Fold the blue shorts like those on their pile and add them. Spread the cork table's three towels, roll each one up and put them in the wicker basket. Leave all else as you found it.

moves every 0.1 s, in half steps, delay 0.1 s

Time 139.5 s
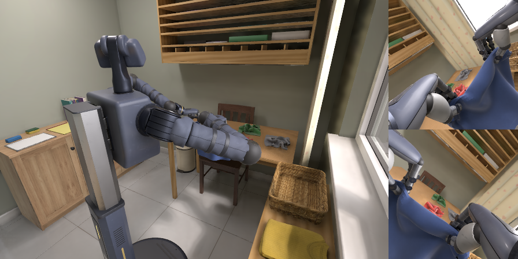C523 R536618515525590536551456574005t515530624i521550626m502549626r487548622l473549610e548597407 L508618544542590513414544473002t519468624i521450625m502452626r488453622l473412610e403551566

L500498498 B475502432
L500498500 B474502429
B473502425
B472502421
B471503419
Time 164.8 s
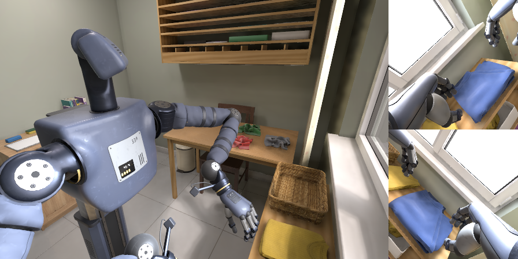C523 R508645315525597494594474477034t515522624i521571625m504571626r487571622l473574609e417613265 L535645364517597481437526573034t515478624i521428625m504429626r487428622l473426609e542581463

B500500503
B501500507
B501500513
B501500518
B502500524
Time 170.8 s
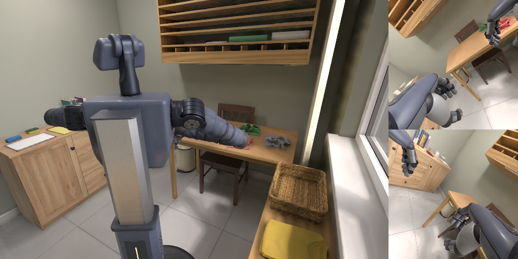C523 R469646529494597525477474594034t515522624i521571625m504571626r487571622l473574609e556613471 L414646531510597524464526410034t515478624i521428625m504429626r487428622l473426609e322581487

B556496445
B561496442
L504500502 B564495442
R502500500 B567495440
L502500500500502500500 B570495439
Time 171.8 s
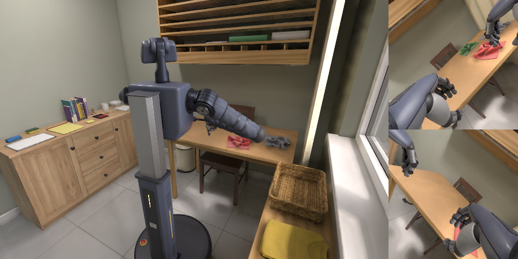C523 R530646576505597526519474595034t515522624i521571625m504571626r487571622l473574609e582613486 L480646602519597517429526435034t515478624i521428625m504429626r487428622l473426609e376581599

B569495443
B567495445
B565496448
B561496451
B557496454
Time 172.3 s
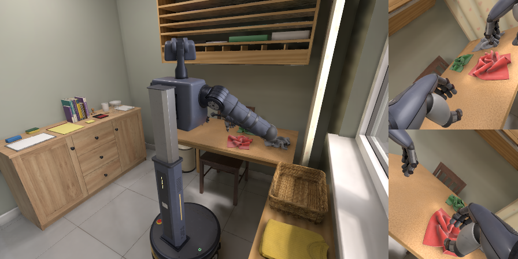C523 R566646590510597524539474588034t515522624i521571625m504571626r487571622l473574609e598613490 L524646625522597513416526452034t515478624i521428625m504429626r487428622l473426609e422581646

B552497458
B546497463
B541498467
R498498498 B535498474
B528498480
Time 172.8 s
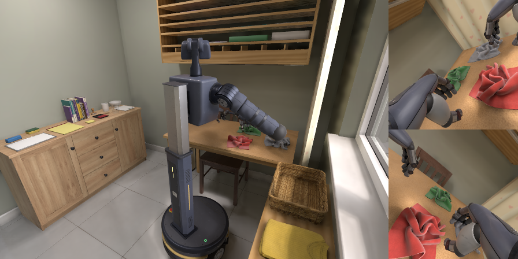C523 R594646594514597522553474581034t515522624i521571625m504571626r487571622l473574609e610613490 L557646636524597509410526466034t515478624i521428625m504429626r487428622l473426609e463581673

B522499485
R496498498 L494498498500498500500 B515499492
R496498500 B508499497
hold
hold
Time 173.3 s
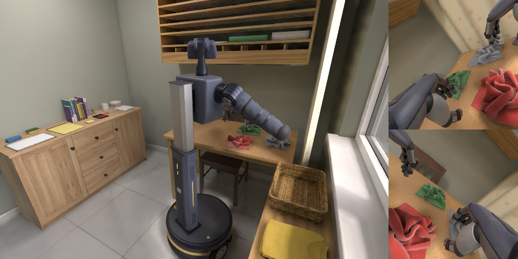C523 R603646596515597521556474578034t515522624i521571625m504571626r487571622l473574609e615613491 L568646639524597508408525469034t515478624i521428625m504429626r487428622l473426609e478581682

hold
hold
hold
hold
hold
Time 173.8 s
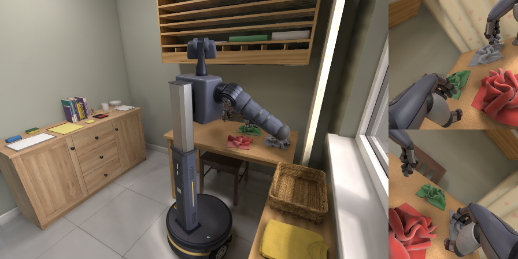C523 R603646595515597521556474578034t515522624i521571625m504571626r487571622l473574609e615613492 L568646639524597508408526469034t515478624i521428625m504429626r487428622l473426609e478581682

hold
hold
hold
R500514496498488500500t500496500i500504500m500504500r500504500l500503500 L501514480498494502500t500506500i500495500m500494500r500494500l500495500 B500500500
R498528492494474500500 L500528460498490504500
R499534490494470502500t500497500i500503500l500503500 L501534450498488506500l500496500
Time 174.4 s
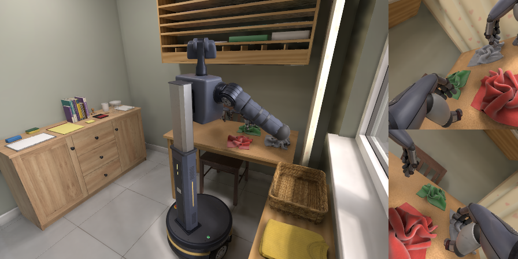C523 R602647595514597521554474580036t515522624i521572625m504572626r487572622l473575609e615612490 L568647637524597508409525468036t515479624i521427625m504428626r487427622l473425609e480583682

R501532490494470502500 L504532452496488506500
R500532492494468500500 L502532452496488506500
R498532492494468500500 L500534452496488506500e555544475
R496534492494470502500 L500534452498488504500e555544471
R498532492494470502500 L500534452498488504500e550544467
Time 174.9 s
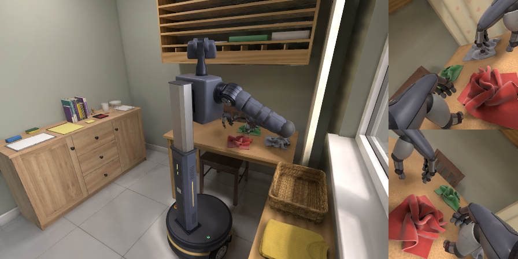C523 R602656592508598518528480594042t515519624i521575625m504575626r487575622l473578609e617605484 L568656624517598507412519457045t515483624i521423625m504423626r487422622l473421609e495595677

R500532492494470502500 L500532452496488506500
R500532492494470500500 L502532454496488506500
R498534492494470500500 L500532452496488506500
R498534492494470502500 L500534452498488506500
R498532492492470502500 L502534452498488506500
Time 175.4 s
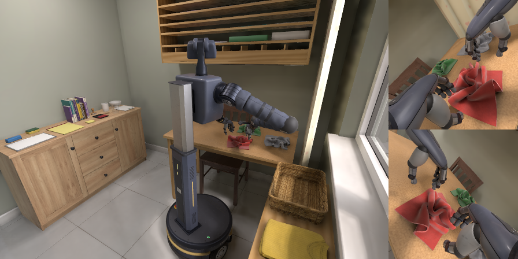C523 R601665590502599514500486599042t515519624i521575625m504575626r487575622l473578609e621600485 L568665611512599506417513446045t515483624i521423625m504423626r487422622l473421609e507608667

R498532492492470500500 L502532452496488504500e532540454
R498532492494470500500 L500532454496488504500e528536455
R498536492494472502500 L500536458498488504500e522536455
R500554496496482500500e512494535 L501556472498492504500e506532464
R500570498 L499570490e493524478
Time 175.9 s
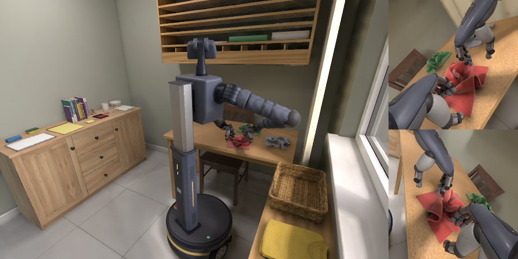C523 R600675588498600508473492596042t515519624i521575625m504575626r487575622l473578609e626594492 L568674598506600505423508437045t515483624i521423625m504423626r487422622l473421609e514619654

R498548500 L498548500
R498516500 L498516502
hold
R500500498
hold
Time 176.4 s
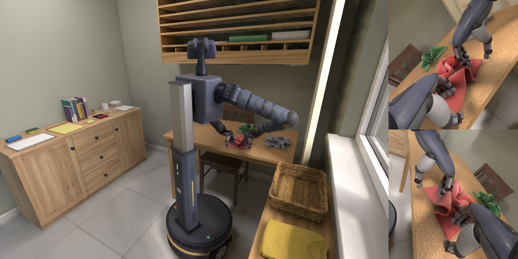C523 R600684587498600507470493595042t515519624i521575625m504575626r487575622l473578609e626596496 L568684597505600504424507436045t515483624i521423625m504423626r487422622l473421609e513622651

hold
R500510500 L500512500
R500520500 L500522500
R500516500 L500516498
L500504500
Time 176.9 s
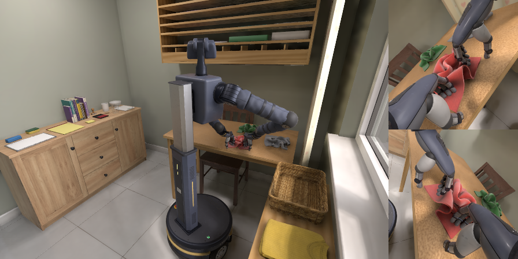C523 R600687587498600507470493595042t515518624i521575625m504575625r487575622l473578609e626597496 L568687597505600504424507436045t514484624i521423625m504423625r487422622l473421609e513623651

R500504500 Lt501500500
hold
Rt500505500i500496500m500495500r500496500l500496500 Lt501495500i500504500m500505499r500505500l500503500
R498504502502500502500r500495500l500495500 L502502502m500505499l500504500
R498504504i500495500m500495500r500495500l500495500 L504502504502500498500i500504500m500505500r500505500l500504500
R498504506t500505500i500495500m500494500r500495500l500495500 L506502506t500496500i500504500m500504500r500506500l500504500
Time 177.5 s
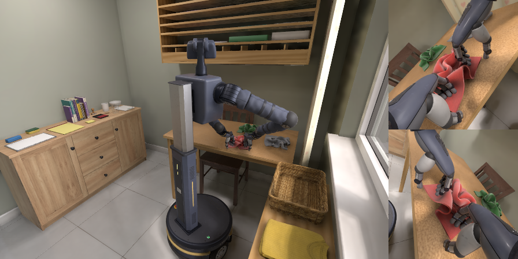C523 R600687588498600508470492595037t515520624i521572625m504571626r487571622l473574609e626598497 L568687597505600504424507436039t515481624i521427625m504427625r487426622l473424609e513623650

R498504508502500500500i500495500m500494500r500495500l500495500 L506504506502500498500t500496500i500504500m500504500r500506500l500504500
R498504506504500502500t500505500i500495500m500494500r500495500l500495500 L506504508502500498500i500504500m500505500r500506500l500504500
R498504506504500502500t500505500i500495500m500494500r500495500l500495500 L506504508504500496500t501495500i500504500m500504500r500506500l500505500
R498506506504500502500t500506500i500495500m500494500r500495500l500495500 L506504508504500496500t501495500i500504500m500504500r500506500l500505500
R496506506504500502500t500506500i500495500m500494500r500495500l500495500 L506504508504500496500t501494500i500504500m500504500r500506500l500505500
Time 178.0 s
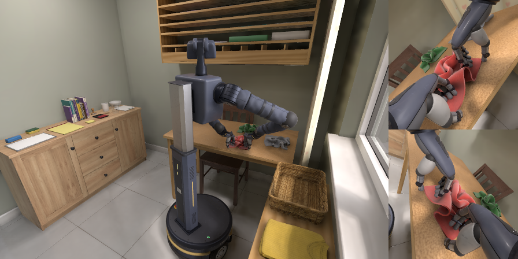C523 R600687589497599510471490595025t515523625i521564625m504562626r487564622l472566609e626598498 L569687598508600506424510436032t514480624i521433625m504433625r487436622l472431609e513623651

R498506506506500502500t500507500i500495500m500494500r500495500l500495500 L506504508504500496500t501494500i500504500m500504500r500506500l500505500
R498506506506500502500t500508499i500495500m500494499r500495500l500495500 L506506508504500496500t500493500i500504500m500504500r500506500l500505500
R498508504506500502500t500508499i500495500m500494499r500494500l500495500 L506506508506500496500t500493499i500504500m500504500r500506500l500505500
R498506504508500504500t500507500i500495500m500494500r500494500l500495500 L504506508508500494500t500493499i500504500m500504500r500506500l500506500
R498506504510500503500t500505500i500495500m500495500r500494500l500495500 L504506508508498492500t500493499i500504500m500504500r500506500l500506500
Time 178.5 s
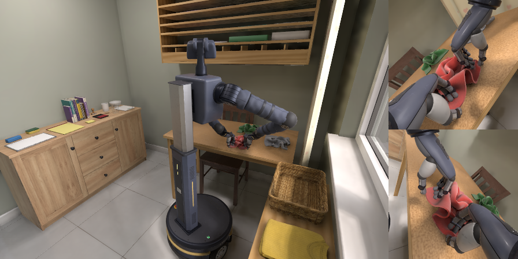C523 R599687591496599515471485594009t515531624i521556626m504553625r487555622l472558609e625598498 L571687599511599509424514437019t515473624i521439625m504440625r487445622l472439609e513623650

R498506506512500503500t500505500i500494500m500495500r500494500l500495500 L504506506509498490500t500495500i500504500m500505500r500506499l500506500e506502494
R496508504514500505500t500507499i500494499m500495499r500494500l500495500 L504506504511500487500t500496500i500505500m500505500r500505499l500506500
R498510504516500507500t500508499i500493498l501495500 L504506506513500485500t500496500i500505500m500505500l501506500
R500510502512500505500t501509498m500497498 L502506506509500490500t500496500i500505500m500505500l501506500
Rt502521493i499490496m501493496 Lt500496501i500505500m500505500
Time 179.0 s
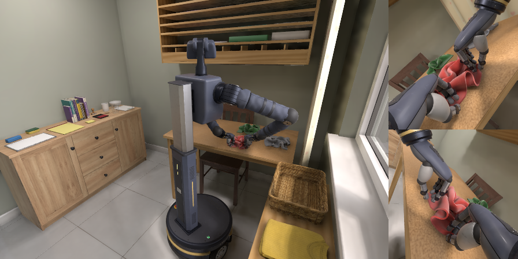C523 R599686592492596527472472592003t515533625i522551626m504550627r487547622l472550609e628594501 L572687600521596518426528438004t515466624i521446625m504447625r487453621l472448610e514624648

Rt504532487i498484493m501490495l500499500 L502506504t500497501i500505500m500505500
Rt504535484i497482492m501489494 Lt500496501i500506499m500505500
Lt500494500
Ri500482492 Lt500493500
Rm501488494 Lt500492499m500502499
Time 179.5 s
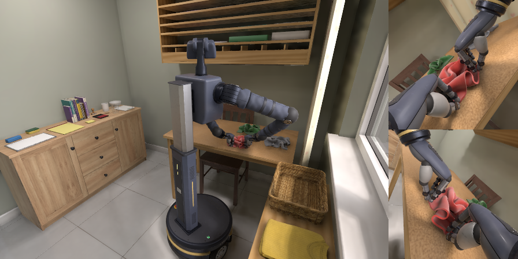C523 R599686592491596528472471591000t515535625i521549625m504550627r487547622l472549609e628593502 L572686600522596518426529439000t515461625i522451625m504452626r487453621l473451610e514624648

R500504500 L502502504t500492499i499501500
R500492500 L502490506t502484494i498508497m501505497
R500472500i498482491 L500470504t503473487i498515493m501508495
R498448500t504534484 L500448500t504465483i497520490m501509494e511484513
R498444500 L498444498t505467484i499521490e513482513
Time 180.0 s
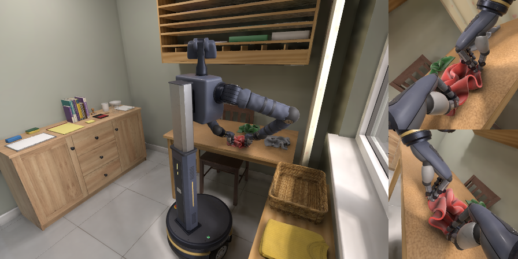C523 R599682592491596528472471591000t515535625i521549625m504550627r487547622l472549609e628592500 L572682601522596518426529439000t513456624i518449626m504453625r487453621l473451610e514624649

R498466498 L500466500
Li497521490m502508496
hold
R500500502 L500500500t501505501i499501500m501496501r500496500l500497500
Ll500496500
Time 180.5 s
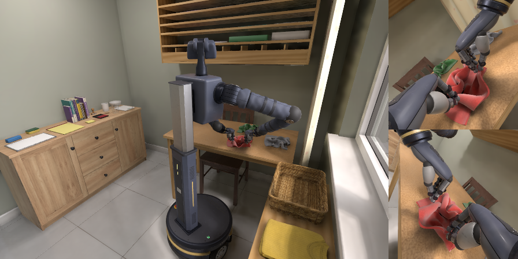C523 R599676592491596528472471591000t515535625i521550625m504550627r487547622l472549609e628590496 L572676601522596518426529439000t514452624i522448626m502454625r487453621l473451610e515621651

Li499502499
Lt501500500i499503499m501498500
Lt501493497i499506498m501500499
Lt501493498i499505498
Lt501498499i500503499m499500500
Lm500501500
Lt501498499
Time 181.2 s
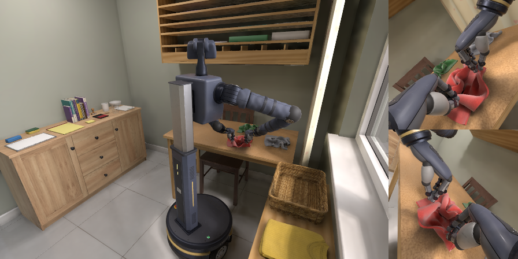C523 R599676592491596528472471591000t515535625i521550625m504550627r487547622l472549609e628590496 L572676601522596518426529439000t514456624i522448626m504450625r487449621l473447610e516621651

hold
Lt500497499
hold
hold
hold
hold
hold
hold
hold
Lt500498499
hold
hold
Lt500497499
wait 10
Li500502499
hold
L500500500500498500500t500498499m500499500l500499500
R506498498 L498500500496490502500t500506500i501494501m500492501r499492502l498492501
R512496495500504500500 L496500500492480504500t500522501i500478502m499477503r500481502l498481502
R516496493 L496500502492474504500t500529501i500471501m500471501r500471500l500472500
R515496489500504500500 L496500502492474504500t500527500i499479499m500479499r501479499
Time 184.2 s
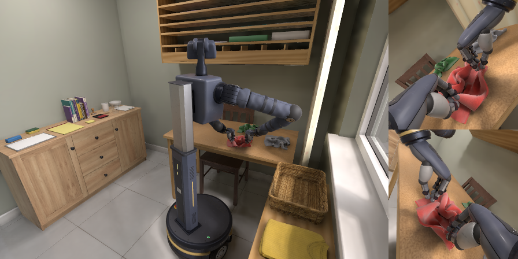C523 R600676592491596528473471592000t515535625i521550625m504550627r487547622l472549609e629589496 L571676601519597517431526432008t515464624i523440627m504441627r487440623l471439611e515623649

R518494495500506500500 L496500500492476506500i499487498m500488498l502487498
R516496493500506500500 L496500502492476506500m500494499r500494499l501493499e503510484
R516494493500504500500 L496500502492474504500t500502500
R516494493500504500500 L496500502492474504500t501500500
R514496495500504500500 L498498498490476504500i499500500m500499500r500499500e464542462
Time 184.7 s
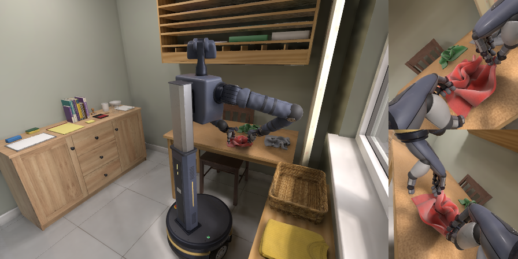C523 R605674590493596528477471593000t515535625i521550625m504550627r487547622l472549609e629586494 L570676601511598513448517416059t514491624i522416626m504417626r487417621l472414609e514627644

R514496493500504500500 L500498498490478504500e418578424
R516494493500504498500 L494500502494476504500e409580404
R514494493500504500500 L492502506494476504500e431558405
R510496496500504500500 L494502504494476504500e451540410
L496502504494476504500e466528414
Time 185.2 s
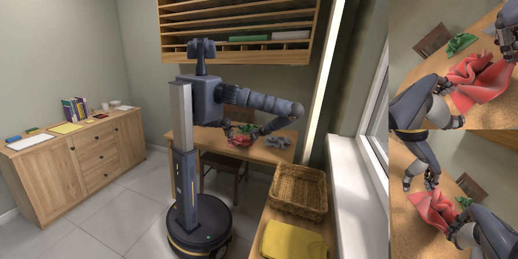C523 R609673588494596529480471594000t515536625i521550625m504550627r487547622l472549609e629584492 L569676601504600507468507405059t515490624i521416626m504416625r487416621l473413609e498642625

L498504502496482502500e479516437
L502508502e488506467
L506510502e495502486
L506512502
L506512502
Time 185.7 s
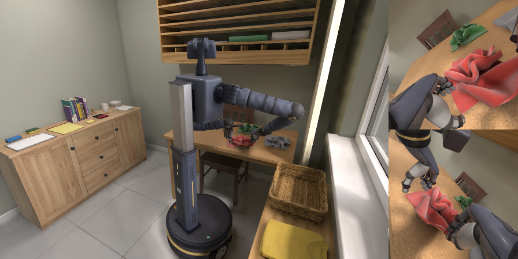C523 R609673588494596529481471594000t515536625i521550625m504550627r487547622l472549609e628584491 L569678602501600503480503402059t515490624i521416626m504416625r487416621l473413609e493646611

L504510502
L502506500
hold
R500500500
hold
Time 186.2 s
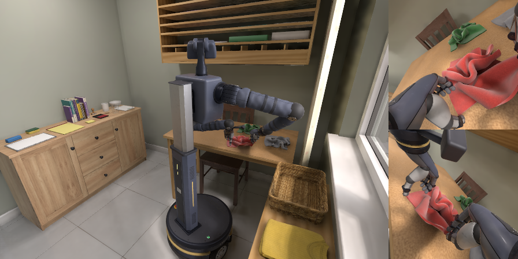C523 R609673588494596529481471594000t515536625i521550625m504550627r487547622l472549609e628585491 L570680602501600504480504402059t515490624i521416626m504416625r487416621l473413609e493646611

L500502500
L502518498500504500500
L502536496500508500500
L500536496
L498526498
L500514500
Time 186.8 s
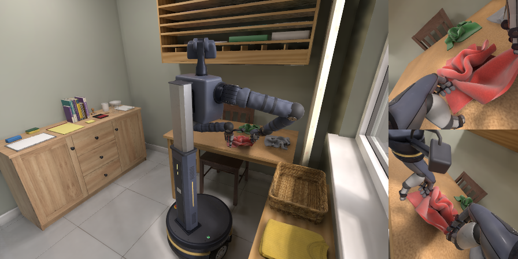C523 R609673588494596529481471594000t515536625i521550625m504550627r487547622l472549609e628584491 L570686601501600504477504403059t515490624i521416626m504416625r487416621l473413609e492647611

L500504500
hold
hold
L500502502t500493500i500506500m500507500r500507500l500506500
L500502504t500488500i500511500m500512500r500512500l500511500
L500504506t500488500i500511500m500512500r500512500l500510500
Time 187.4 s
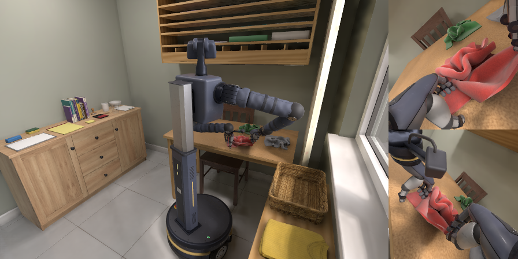C523 R609673588494596529481471594000t515536625i521550625m504550627r487547622l472549609e628584491 L570687602501600504477504403054t515488624i521419626m504419625r487420622l473418610e491647611

L500504506t500489500i500512500m500511500r500505500l500510500
L500504504t500497500i500507500m500506500r500505500l500503500
L500504504502500500500t500497500i500506500m500505500l500503500
L500504504t500500499i500504499m500501500r500506500l500504500
L500504504t501488498i500509498m500504499r500507500l500508500
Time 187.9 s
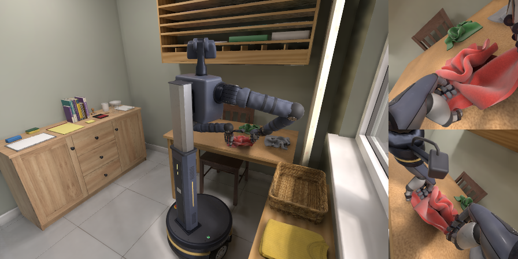C523 R609673588494596529481471594000t515536625i521550625m504550627r487547622l472549609e628584491 L571687603502600505477505403033t515478625i521430626m504431626r487431622l472428610e491647612

L500504506t502478494i500514496m500506498
L500502506t502478494i500513496m501506498
L500502506502500500500t501489497i500508498m500505499r500503500l500503499
L500502504t500500501i500503500r500503500l500503500
Lt500505502i500502500m500501500r500503500l500503500
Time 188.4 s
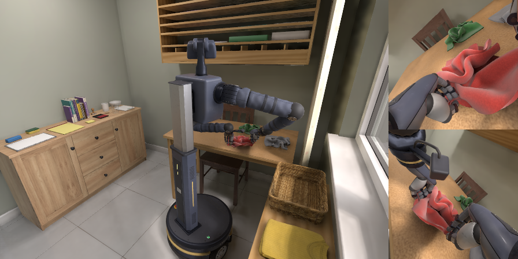C523 R609673588494596529481471594000t515536625i521550625m504550627r487547622l472549609e628584491 L571687605502600506477506403006t515459620i521441624m504437624r487439622l472437609e491647612

L502502502t500505503i500501501m500501501r500503500l500503500
Lt501505502r500503500l500503500
Lt501504501i500500501m500500501
L500502500m500501501r500503500l500503500
L500502502t501496499i500502499m500502500
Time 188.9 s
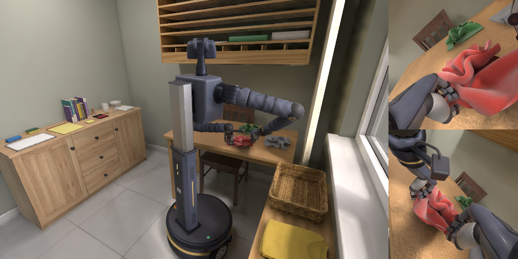C523 R609673588494596529481471594000t515536625i521550625m504550627r487547622l472549609e628584491 L571687605502600506477507403011t515467623i521442625m504439624r487443622l472441609e491647612

L500502506504500500500t501486496i500507498m500504499
L502502508506500500500t503476491i499512496m500507498
L502502508506500500500t503476490i499513495m500506498
L502502508506500500500t503477490i499513495m501506498r500501500l500501500
L500502508506500498500t503476490i500514495m501506498r500502500l500502500
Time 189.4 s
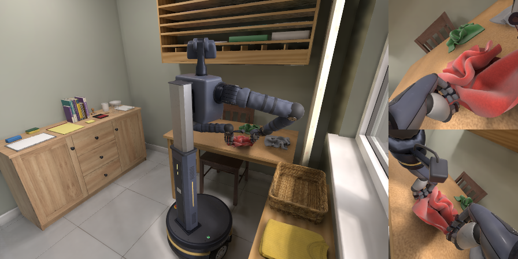C523 R609673588494596529481471594000t515536625i521550625m504550627r487547622l472549609e628584491 L571687606502599510477510403003t515461622i520445624m504443624r487445622l472443609e492646613

L500502508506500498500t503476489i500515494m501507497r500503500l500503500
Li500516494m500508497r500503500
Lt503475488l501502500
hold
Lt503474488i497516493m500508497r500501500l500502500
Lr500501500
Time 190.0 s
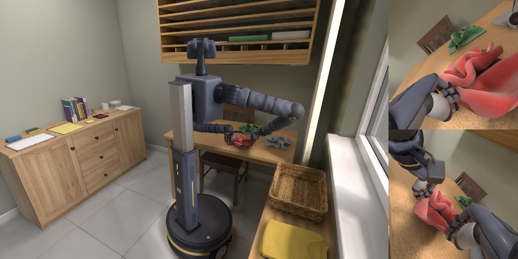C523 R609673588494596529481471594000t515536625i521550625m504550627r487547622l472549609e628584491 L572687607504599513477514404002t516461623i522445625m504444625r487449622l472447609e492646613

hold
L500498502i498517493m501508496r500502500
L498484502i498517493e506498508
L500466502t503474488
L500448502t502474488m500508497l501501500
L500446500i495517493
